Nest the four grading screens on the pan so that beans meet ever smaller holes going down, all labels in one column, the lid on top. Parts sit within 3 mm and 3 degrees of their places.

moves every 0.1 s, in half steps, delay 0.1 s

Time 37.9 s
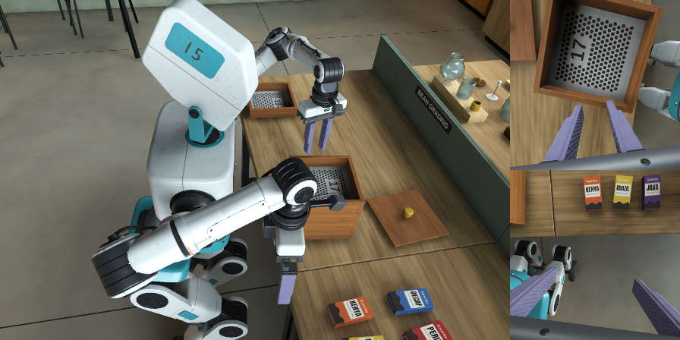C544 R521687369500600500501500400128e454643343 L555706486500600499410500457040e528657553

L532502550500478500500
L522502531502486498500
L511500515502494498500
hold
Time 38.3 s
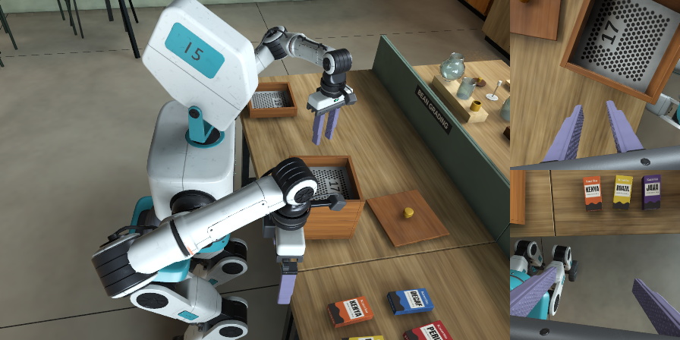C544 R521687369500600500501500400128e454643343 L561706496500600499417500444040e526660559

hold
L498500498500500500500
hold
L500500500 B500500507
B500500521
B500500536
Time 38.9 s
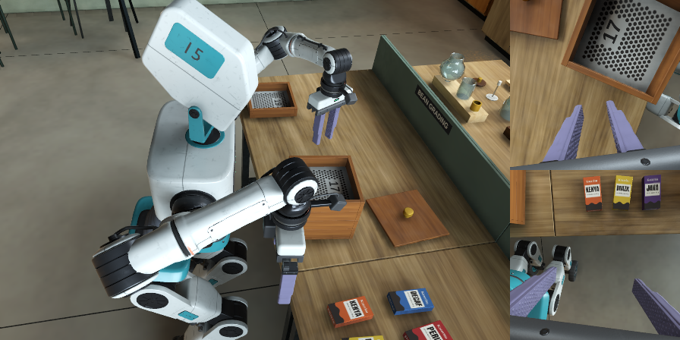C544 R522687369500600500502500400128e455643343 L560706497500600500418500443040e525660560

R502500502 L500500502 B500500548
L500500502 B500500558
B500500565
B500500569
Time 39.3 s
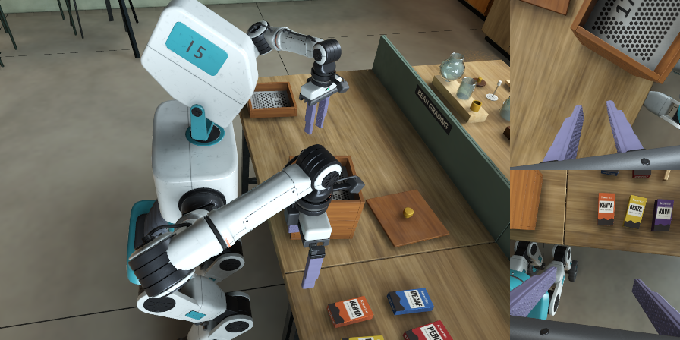C544 R534688379500600500516500401128e472643344 L554706511500600500426500432040e510660569

B500500571
B500500569
B500500564
B500500556
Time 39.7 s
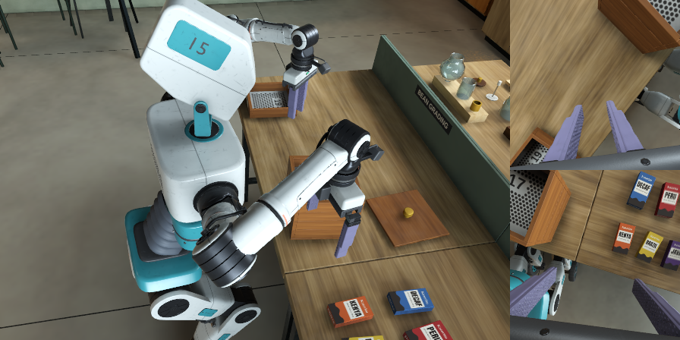C544 R549687397500600500537500407128e496643349 L540706531500600499443500418040e485660577

B500500546
B500500533
B500500519
R500500498
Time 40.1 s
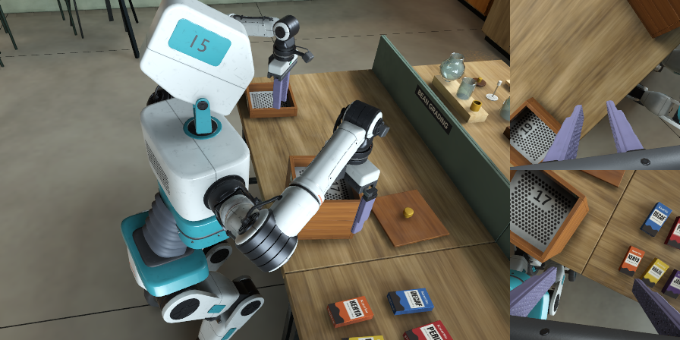C544 R557687412500600500551500414128e513643357 L528706543501600499456500410040e466660580

L502500498
hold
L500500500
hold
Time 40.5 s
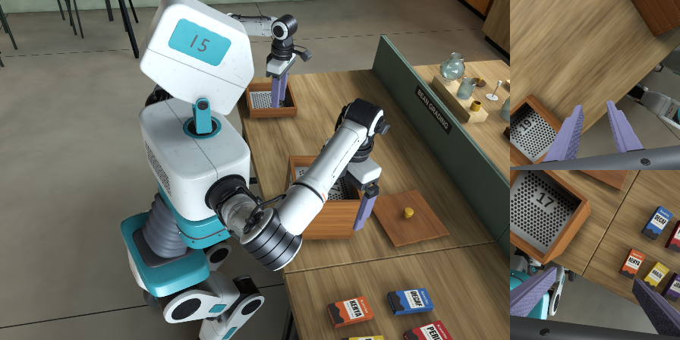C544 R557687412500600500551500414128e512643357 L528706543500600500456500410040e466660580

hold
L500510516500494500500
L502522535500486500500
L505534559500478500500
L507542577500472500500
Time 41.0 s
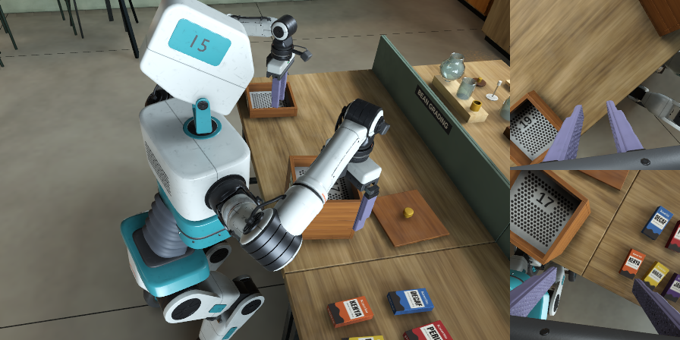C544 R557687412500600500551500414128e512643357 L529709546500600500461500408040e465662582

L507550588500468500500
L507552590500466500500
L507550590500466500500e478522516
L507552588502468500500
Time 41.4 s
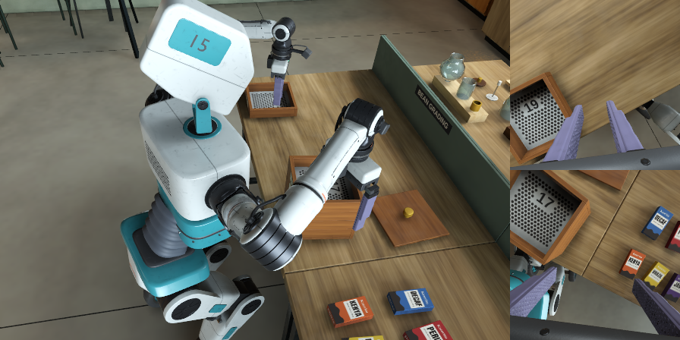C544 R557687412500600500551500414128e512643357 L530719565500600499484499401040e460669587

L506554581502470500500
L505558571502474500500
L503552544502484498500
L502540517
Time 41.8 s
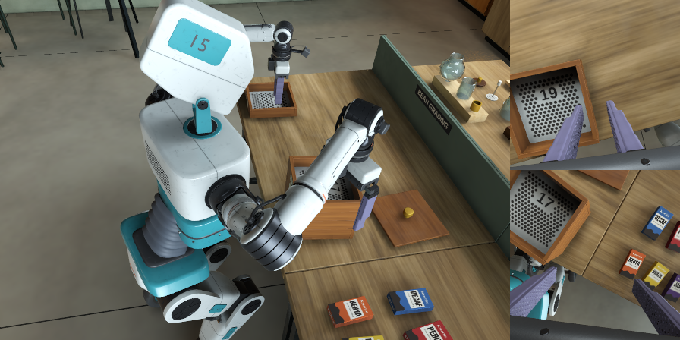C544 R557687412500600500551500414128e512643357 L531731583499600499507499400040e458674589

L501520504500498500500
L500506500
hold
hold
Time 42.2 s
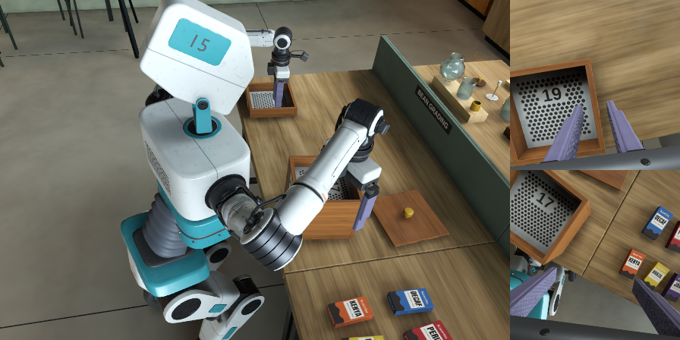C544 R557687412500600500551500414128e513643357 L532737585500600500510500400040e457677590

L496516501502500498500
L489536502502498498500
L489548502
L496548501e491512504
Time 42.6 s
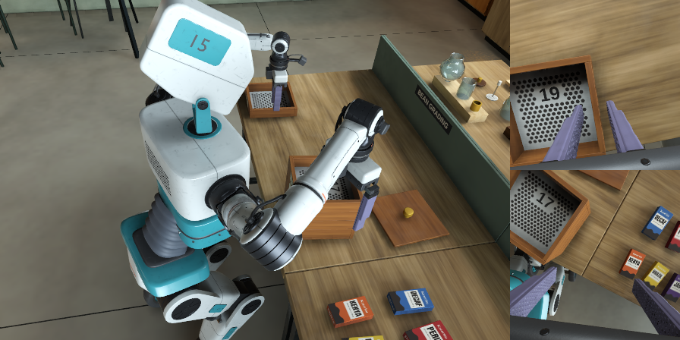C544 R557687412500600500551500414128e513643357 L530743585500600501511501401040e455680591

L500544500
L500534500
L500520500
L500506500
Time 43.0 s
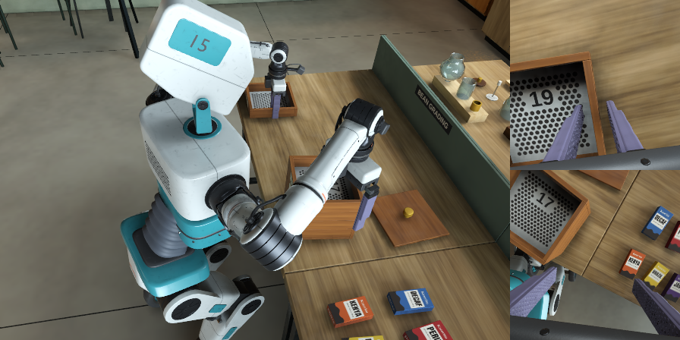C544 R557687412500600500551500414128e512643357 L530751586500600501511501401040e455682591

hold
L500500500500500500460
hold
hold
hold
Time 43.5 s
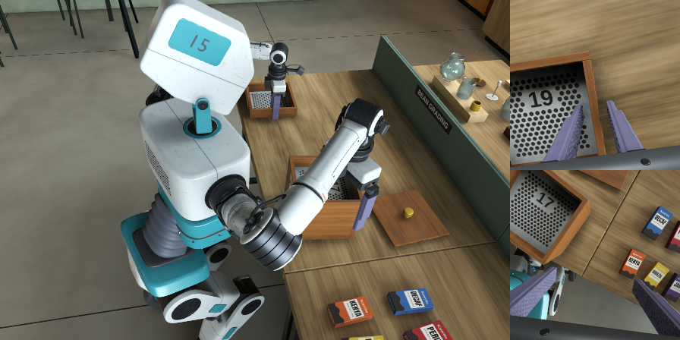C544 R557687412500600500551500414128e512643357 L530751586500600501511501401034e455682591

hold
hold
hold
hold
L500480500
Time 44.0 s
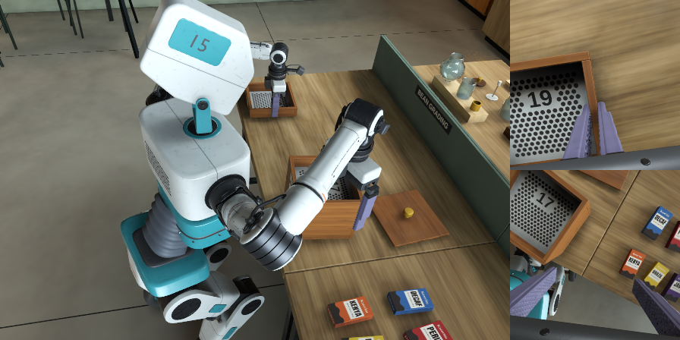C544 R557687412500600500551500414128e512643357 L530751585500600500511500401011e455682591

L501458494500498500500
L506436475502488498500
L509424449504480501500
L510426426502474500500e524456483
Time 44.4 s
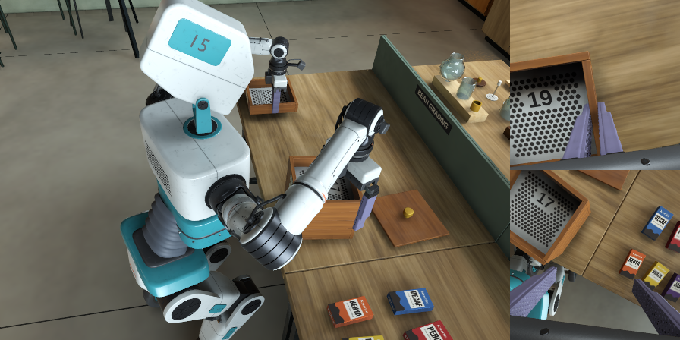C544 R557687412500600500551500414128e512643357 L530743583501600499515499401011e455679591

L513436415502470500500
L513440413502466500500
L514440411500466500500
L512440410500466500500
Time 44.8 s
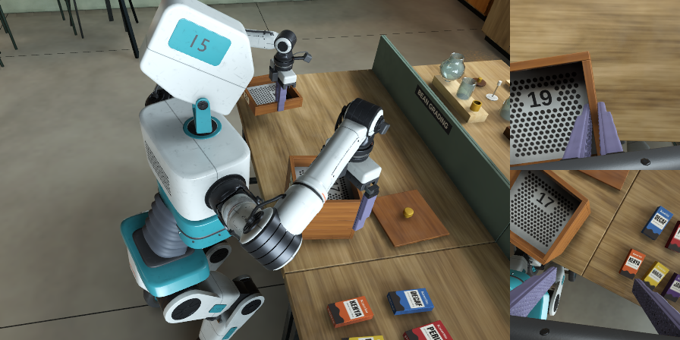C544 R557687412500600500551500414128e512643357 L534727563500600500541500409011e464669585

L511440412502468500500e537452463
L513442413502468500500e538450457
L514442411500466500500e539452453
L513442413500466500500e538454449
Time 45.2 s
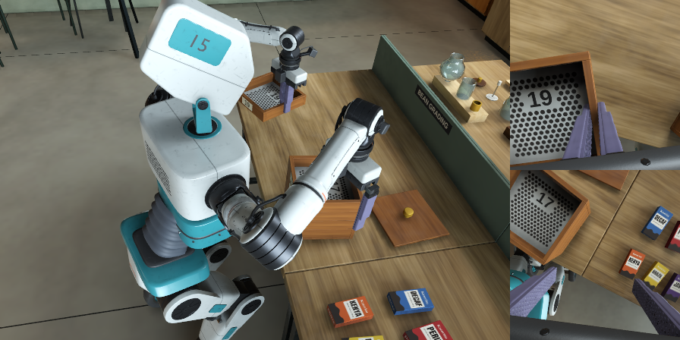C544 R557687412500600500551500414128e512643357 L536716545500600501561500421011e470661579

L512446421502470500500e534458448
L510458439502478502500e526468457
L507472459500486502500e517478469
L502486480500492500500
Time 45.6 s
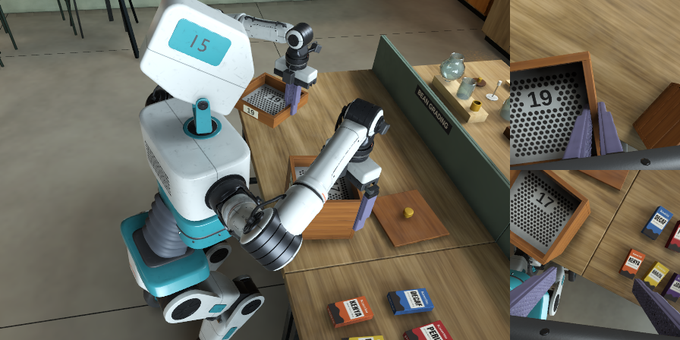C544 R557687412500600500551500414128e512643357 L539704527500600501578500438011e478651567

hold
hold
hold
B500500499
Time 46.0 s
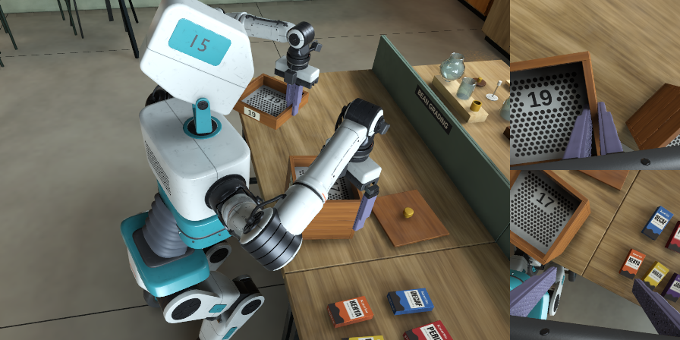C544 R557687412500600500551500414128e512643357 L539703525501600500580500440011e478651567

L500498500502500502500 B500500494
B500500486
B500500475
B500500465
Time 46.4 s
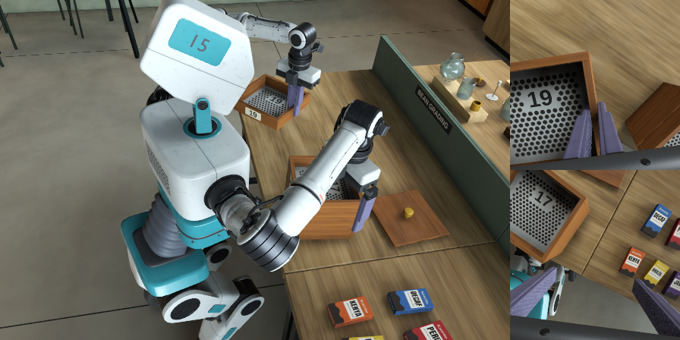C544 R556687409500600500548500413128e508643354 L541703523501600500578500437011e482651566

R498500498 B500500456
B500500447
B500500440
L500498498502502502500 B500500434
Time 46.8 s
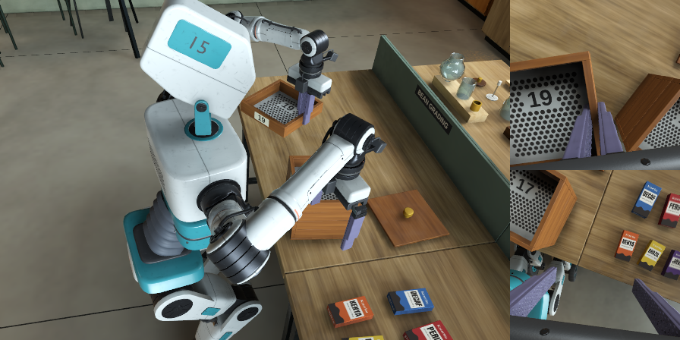C544 R549687398500600500537500407128e496643349 L548703512500600500570500428011e494651562

B500500429
R498500498 B500500425
B500500423
B500500423
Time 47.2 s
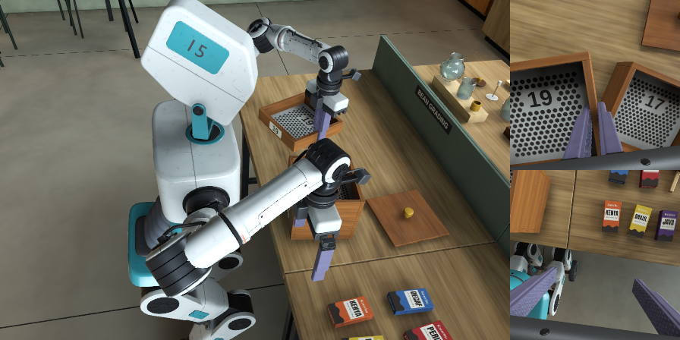C544 R531687377500600500513500401128e464644343 L559703488500600500549500413011e522651548

B500500423
B500500425
B500500428
B500500433
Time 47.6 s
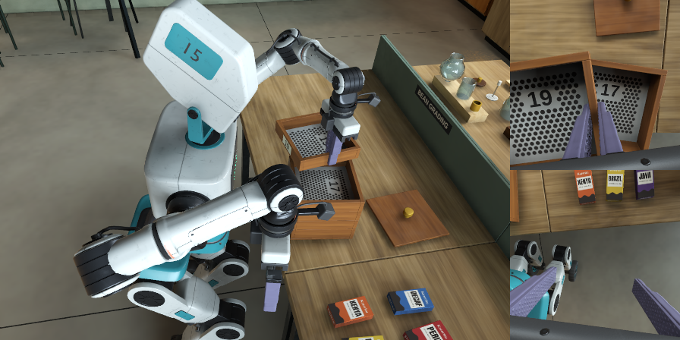C544 R512687363500600500492500400128e444644343 L563703466500600500530500405011e536651535

B500500440
B500500447
R502500500 B500500455
L500498502 B500500464
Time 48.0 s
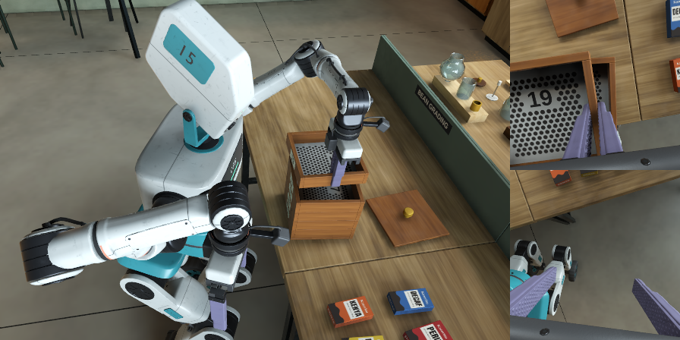C544 R493687354500600500474500404128e422644348 L562703446500600500511500401011e549651518

L499498504502498500500 B500500473
B500500483
R502500502
hold
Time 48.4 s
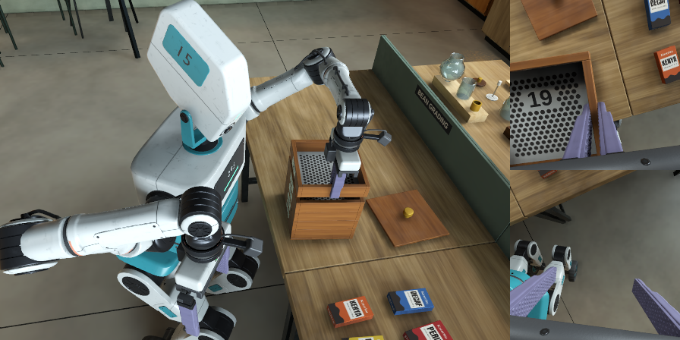C544 R484687352500600500465500406128e413643352 L561703437500600500503500400011e554651510

L502498502
hold
hold
L499510504
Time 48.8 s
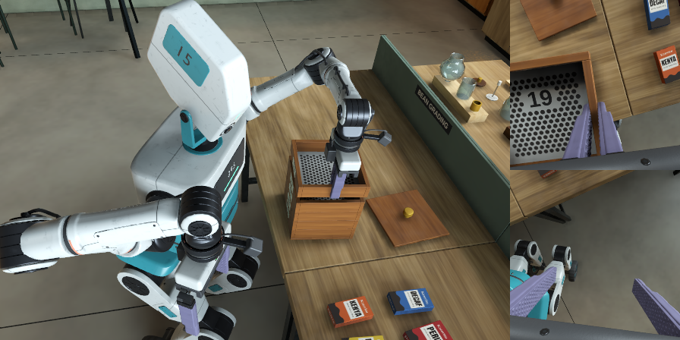C544 R484687352500600500465500406128e413643352 L561703437500600500503500400011e554651511

L500522508500498500500
L502524509
L501520506
L497516503
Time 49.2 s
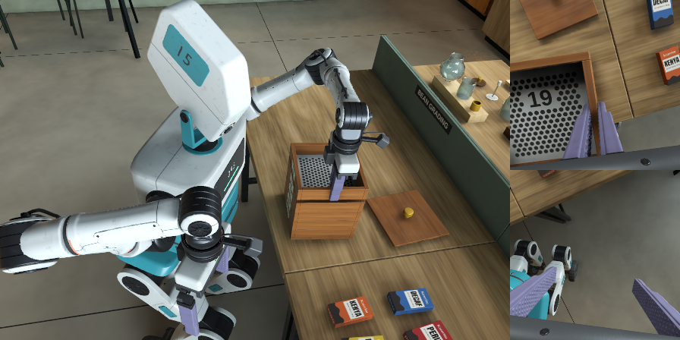C544 R484687352500600500465500406128e413643352 L561708439500600499504499400011e556653513

L500514502
L500510500
L500508500500500502529
hold
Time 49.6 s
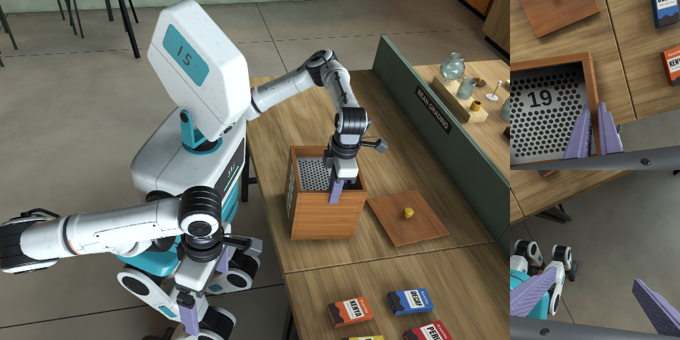C544 R484687352500600500465500406128e413643352 L561710439500600500504500400011e556654513

hold
hold
hold
hold
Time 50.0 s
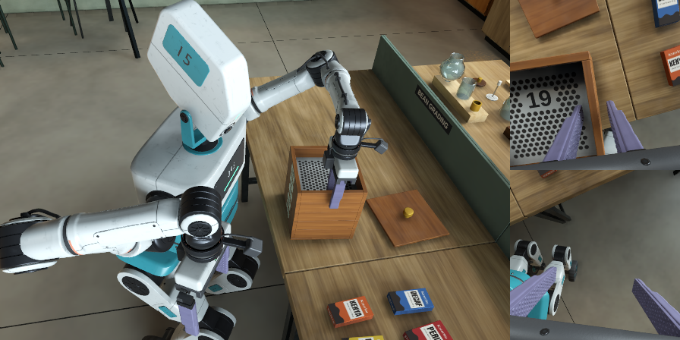C544 R484688352500600500465500406128e413643352 L561711439500600500504500400040e557654513

hold
hold
L500480500
L500458500
L502434500500502498500
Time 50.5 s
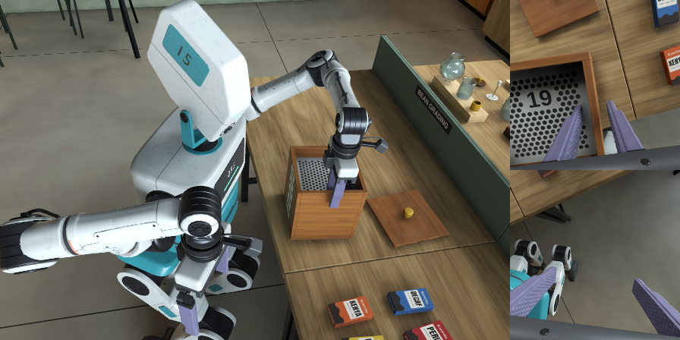C544 R484688352500600500465500406128e413643352 L561709439499600499504499400040e556654513

L509418504500504498503e477468491
L534426512499514496500
L559448521497524493505
L576482527495530493500
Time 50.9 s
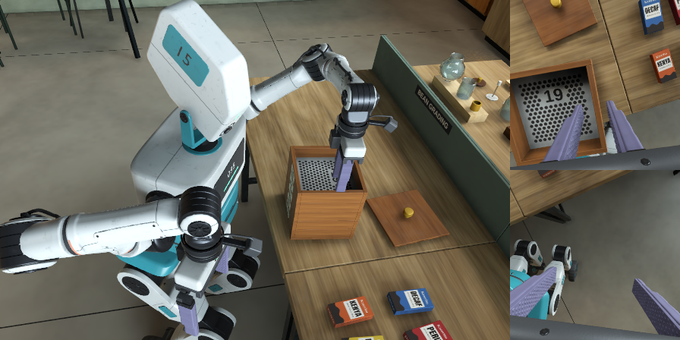C544 R484688352500600500465500406128e413643352 L564693440501600499499499400040e553649512

L584510529496534491507
L584522527496534491500
L584522527496534491500e513524523
L584522529496534489500e511522523
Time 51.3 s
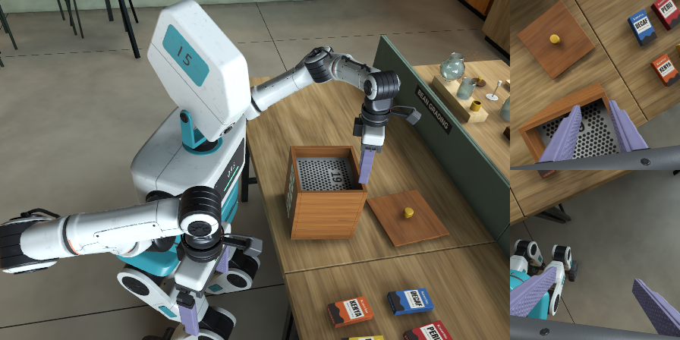C544 R484687352500600500465500406128e413643352 L582693446506600494474496403047e556654516

L584522529496534489504e512524519
L584522527496534489500e513526515
L584524527496534489500e511524513
L582530529496534491500
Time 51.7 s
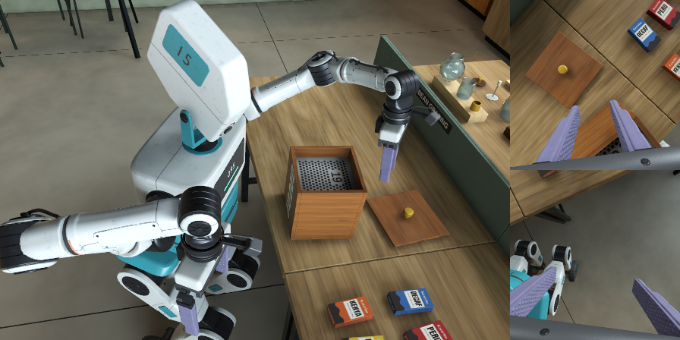C544 R484687352500600500465500406128e413643352 L601698452511599489450496414051e559659521

L580538528496534491504
L576554525496532489500
L569566522498528489500
L557578519497524493500
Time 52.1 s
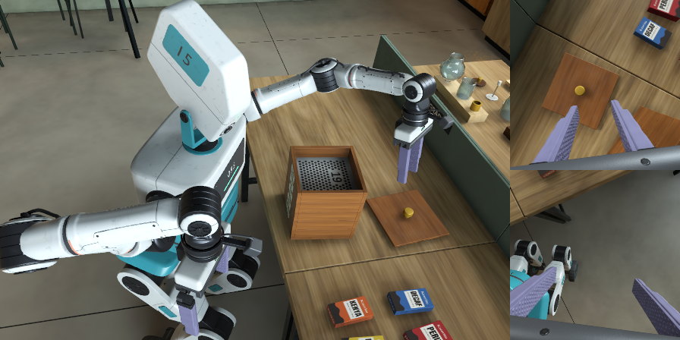C544 R484687352500600500465500406128e413643352 L619707458514597482429497429055e562666523

L544588514497518495500
L529592509499512496500e509542516
L518588504499508496500e504534519
L508568502
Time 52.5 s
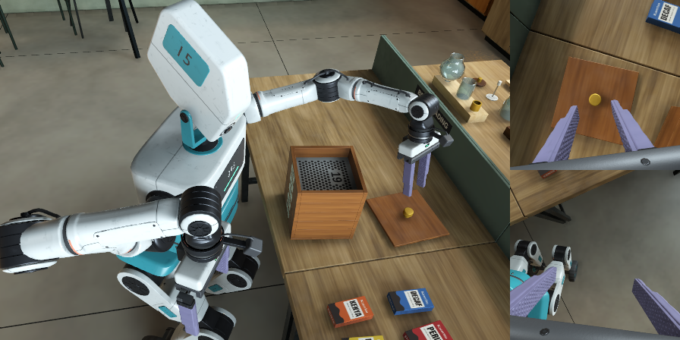C544 R484687352500600500465500406128e413643352 L629726462514597479420499441055e564677525

L502544502
L500520500
L500506500
hold
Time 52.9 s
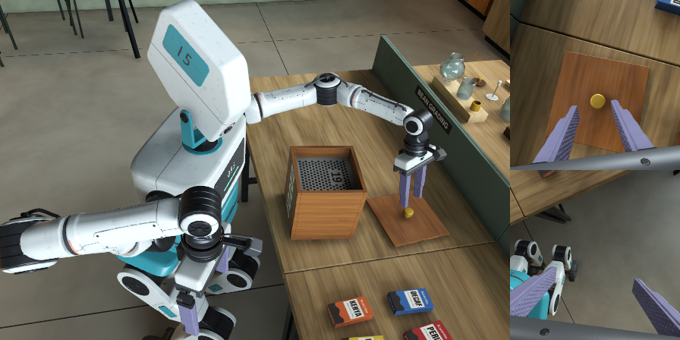C544 R484687352500600500465500406128e413643352 L630737462515596478419500442055e565681528

hold
L501512494502500500500
L501526488
L501540486
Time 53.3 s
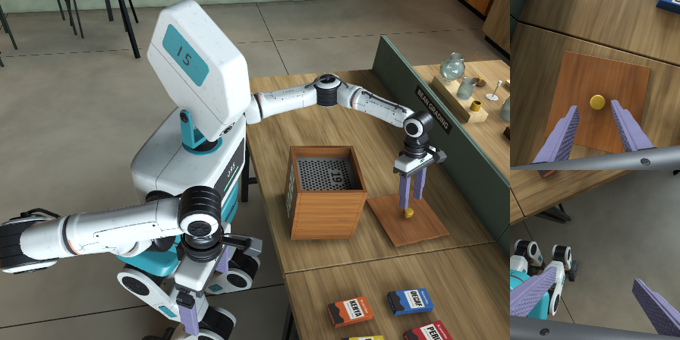C544 R484688352500600500465500406128e413643352 L630740461515597479419500442055e565682526

L503544488
L504538491500502500500
L506528493
L503514495
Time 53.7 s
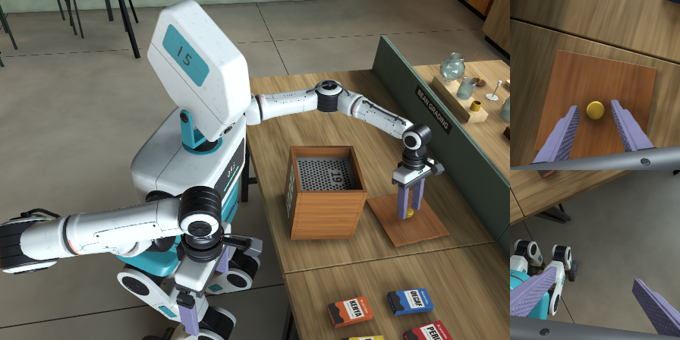C544 R484687352500600500465500406128e413643352 L631748459515597479418500443055e566686524

L500504498
hold
L500500502500500500460
L500502500500500500460
L500502500500500500460
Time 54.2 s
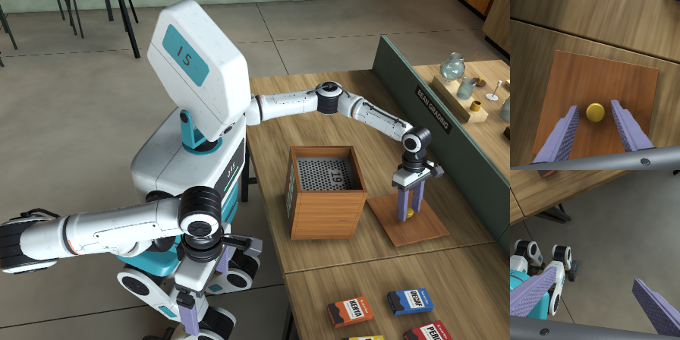C544 R484687352500600500465500406128e413643352 L631749458515597479418500443055e566687524

L500500500500500500460
L500500500500500500490
L500500500500500500490
L500500500500500500490
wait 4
L500482500
L500460500
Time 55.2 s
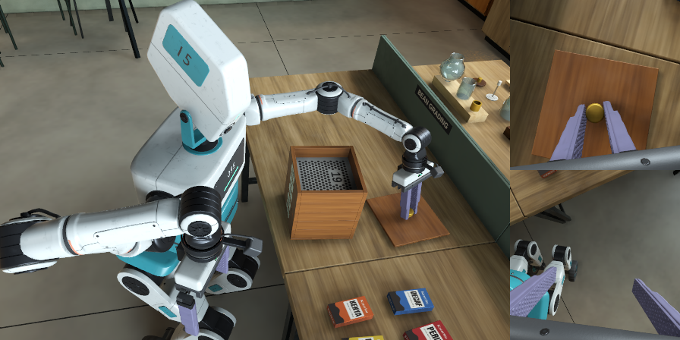C544 R484687352500600500465500406128e413643352 L631749458515597479418500443029e566687524

L498428498e495462495
L496404499
L494394501
L490398500
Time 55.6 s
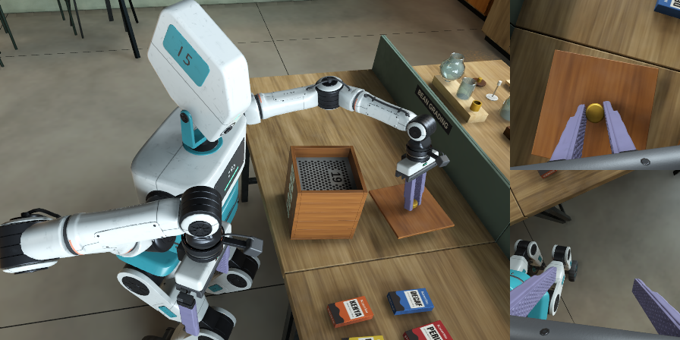C544 R484687352500600500465500406128e413643352 L630735458515597479418500443029e566680523

L484398500
L477398501500502500500e486452491
L469402499500504500500e483452494
L461406501500504500500e484456498
